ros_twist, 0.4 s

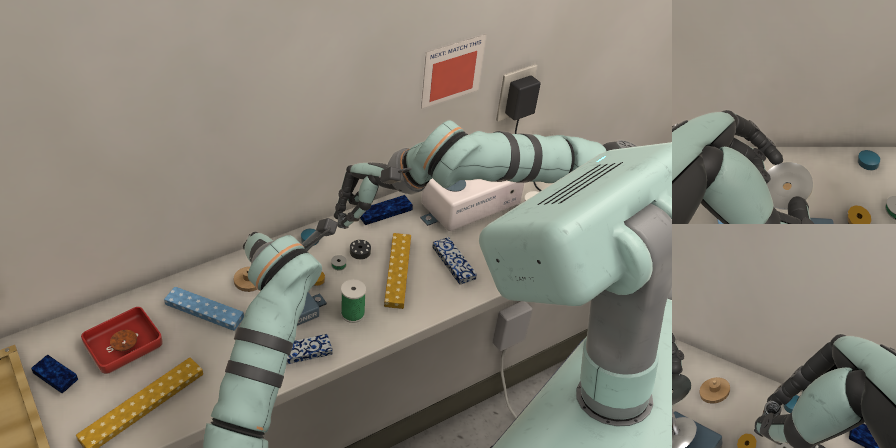R 540 -172 152, 18 54 -82, 95 -32 0, 4, tips 13 24 105, 14 45 106, 5 36 59. L 567 -73 117, 9 -61 -78, -99 -12 -1, 22, tips 14 -15 91, 14 -62 92, 5 -37 58. Camera -55 514 974, 49 -55 -68, -75 -66 0

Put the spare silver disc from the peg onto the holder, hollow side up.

right_twist: {linear: {x: 0.000, y: 0.000, z: 0.000}, angular: {x: 0.00, y: 0.00, z: 0.00}}
right_gripper: {position: 0.000}
right_thumb: {thumb_x: 0.000, thumb_y: 0.000, thumb_z: 0.000}
right_index: {index_x: 0.000, index_y: 0.000, index_z: 0.000}
right_middle: {middle_x: 0.000, middle_y: 0.000, middle_z: 0.000}
left_twist: {linear: {x: -0.013, y: 0.000, z: -0.021}, angular: {x: 0.00, y: 0.02, z: -0.02}}
left_gripper: {position: 0.018}
left_thumb: {thumb_x: 0.000, thumb_y: 0.000, thumb_z: 0.000}
left_index: {index_x: 0.000, index_y: 0.000, index_z: 0.000}
left_middle: {middle_x: 0.000, middle_y: 0.000, middle_z: 0.000}
